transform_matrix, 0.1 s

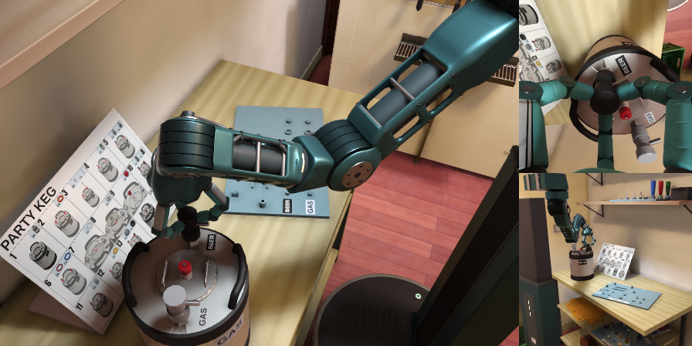R 531 238 1090, -2 0 -100, -65 76 1, 30, tips 0 -24 135, 20 11 136, -19 11 136. Base. Camera 321 665 1705, 14 -67 -73, -98 -20 0
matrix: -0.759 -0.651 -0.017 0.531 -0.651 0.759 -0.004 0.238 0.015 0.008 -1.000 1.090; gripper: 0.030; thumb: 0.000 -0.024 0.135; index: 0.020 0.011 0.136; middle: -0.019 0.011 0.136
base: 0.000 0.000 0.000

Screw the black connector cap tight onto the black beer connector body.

matrix: -0.767 -0.641 -0.019 0.531 -0.641 0.767 0.000 0.238 0.014 0.012 -1.000 1.089; gripper: 0.014; thumb: 0.000 -0.021 0.134; index: 0.015 0.006 0.132; middle: -0.015 0.006 0.133
